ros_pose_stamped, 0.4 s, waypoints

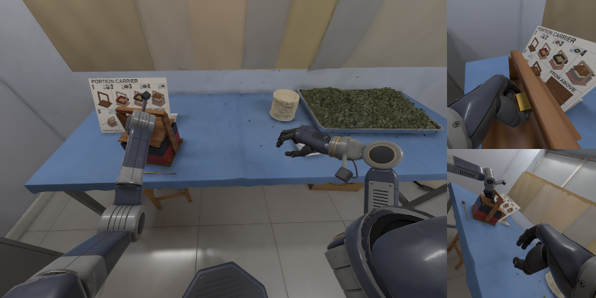R 432 -301 985, 44 30 -85, 69 49 53, 26, tips 15 27 124, 23 67 125, 6 67 125, -10 40 66, -22 39 60. L 747 213 919, 61 -21 -77, -35 -94 -2, 20, tips 15 -23 124, 14 -71 125, 6 -45 63, -10 -43 56, -22 -41 51. Base. Head -12 47. Camera 112 -17 1382, 67 -14 -73, -21 -98 0
right_pose: {position: {x: 0.4316, y: -0.3010, z: 0.9848}, orientation: {x: 0.444, y: 0.852, z: 0.245, w: 0.128}}
right_gripper: {position: 0.0257}
right_thumb: {thumb_x: 0.0151, thumb_y: 0.0265, thumb_z: 0.1241}
right_index: {index_x: 0.0234, index_y: 0.0673, index_z: 0.1253}
right_middle: {middle_x: 0.0060, middle_y: 0.0671, middle_z: 0.1251}
right_ring: {ring_x: -0.0103, ring_y: 0.0400, ring_z: 0.0656}
right_little: {little_x: -0.0216, little_y: 0.0387, little_z: 0.0599}
left_pose: {position: {x: 0.7468, y: 0.2128, z: 0.9186}, orientation: {x: 0.925, y: -0.170, z: 0.337, w: 0.050}}
left_gripper: {position: 0.0197}
left_thumb: {thumb_x: 0.0146, thumb_y: -0.0230, thumb_z: 0.1239}
left_index: {index_x: 0.0143, index_y: -0.0707, index_z: 0.1248}
left_middle: {middle_x: 0.0063, middle_y: -0.0447, middle_z: 0.0631}
left_ring: {ring_x: -0.0099, ring_y: -0.0430, ring_z: 0.0562}
left_little: {little_x: -0.0217, little_y: -0.0415, little_z: 0.0511}
base: {forward: 0.0000, left: 0.0000, turn_left: 0.000}
head: {pan: -0.209, tilt: 0.819}

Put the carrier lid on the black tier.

right_pose: {position: {x: 0.4311, y: -0.3002, z: 0.9852}, orientation: {x: 0.446, y: 0.852, z: 0.244, w: 0.127}}
right_thumb: {thumb_x: 0.0148, thumb_y: 0.0258, thumb_z: 0.1241}
right_index: {index_x: 0.0233, index_y: 0.0672, index_z: 0.1251}
right_middle: {middle_x: 0.0060, middle_y: 0.0672, middle_z: 0.1251}
right_ring: {ring_x: -0.0103, ring_y: 0.0399, ring_z: 0.0656}
right_little: {little_x: -0.0214, little_y: 0.0387, little_z: 0.0599}
left_pose: {position: {x: 0.7473, y: 0.2119, z: 0.9137}, orientation: {x: 0.924, y: -0.170, z: 0.338, w: 0.050}}
left_gripper: {position: 0.0053}
left_thumb: {thumb_x: 0.0178, thumb_y: -0.0450, thumb_z: 0.1178}
left_index: {index_x: 0.0182, index_y: -0.0492, index_z: 0.1190}
left_middle: {middle_x: 0.0063, middle_y: -0.0448, middle_z: 0.0631}
left_ring: {ring_x: -0.0100, ring_y: -0.0432, ring_z: 0.0561}
left_little: {little_x: -0.0210, little_y: -0.0406, little_z: 0.0518}
base: {forward: -0.0001, left: -0.0002, turn_left: 0.000}
